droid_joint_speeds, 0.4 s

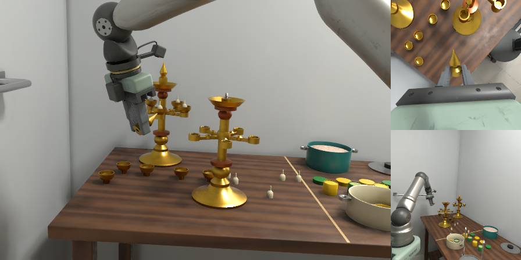R joints -8 42 15 71 -28 76 -61, 643 116 196, 1 -30 -95, -100 0 -1, 26. Torso joints 480. Base. Camera -4 566 376, 71 -67 -23, -68 -73 5

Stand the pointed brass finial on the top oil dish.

[-0.17, -0.25, -0.11, 0.22, -0.48, 0.37, 0.11, 1.00, 0.000, 0.000, 0.000, 0.000]
